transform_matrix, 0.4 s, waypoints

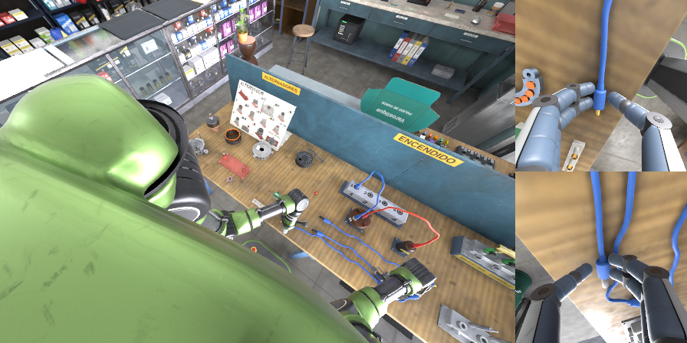R 361 -449 23, 13 -20 -97, 98 -15 16, 22, tips 0 -21 145, 12 18 147, -12 18 147. L 329 36 16, 6 1 -100, -96 -27 -6, 18, tips 0 18 144, 12 -17 146, -12 -18 146. Base. Camera 83 38 947, 38 29 -88, 61 -79 0
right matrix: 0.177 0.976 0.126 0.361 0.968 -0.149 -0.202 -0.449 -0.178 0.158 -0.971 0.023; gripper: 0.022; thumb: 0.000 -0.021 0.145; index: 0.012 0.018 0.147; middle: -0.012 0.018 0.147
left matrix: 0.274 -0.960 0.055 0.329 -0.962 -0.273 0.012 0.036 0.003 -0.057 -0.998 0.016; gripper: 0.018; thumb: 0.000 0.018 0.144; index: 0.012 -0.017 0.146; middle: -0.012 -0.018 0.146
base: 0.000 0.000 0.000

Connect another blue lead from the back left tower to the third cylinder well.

right matrix: 0.177 0.976 0.125 0.349 0.968 -0.150 -0.202 -0.447 -0.178 0.157 -0.971 0.024; gripper: 0.016; thumb: 0.000 -0.014 0.146; middle: -0.012 0.018 0.146
left matrix: 0.273 -0.960 0.061 0.330 -0.962 -0.273 0.014 0.037 0.003 -0.062 -0.998 0.015; gripper: 0.027; thumb: 0.000 0.023 0.146; index: 0.012 -0.020 0.147; middle: -0.012 -0.021 0.147
